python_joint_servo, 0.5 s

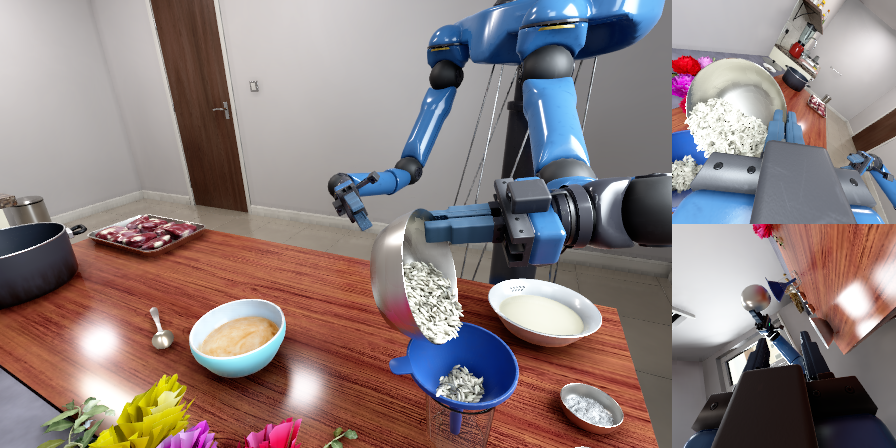R joints -25 29 71 80 -62 36, 576 232 128, 8 100 -6, -38 -3 -92, 45. L joints 56 51 57 82 -86 -49, 622 626 257, 88 -46 -10, -39 -83 39, 6. Torso joints 507. Camera 835 966 422, -24 -90 -37, -96 28 -6
right.servo_j([-0.440, 0.512, 1.236, 1.401, -1.078, 0.623])
right.gripper.move(0.045)
left.servo_j([0.978, 0.885, 0.993, 1.437, -1.497, -0.848])
left.gripper.move(0.006)
torso.move(0.507)

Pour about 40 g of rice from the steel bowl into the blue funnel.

right.servo_j([-0.440, 0.511, 1.237, 1.401, -1.078, 0.624])
left.servo_j([0.968, 0.901, 1.008, 1.368, -1.510, -0.838])
left.gripper.move(0.000)
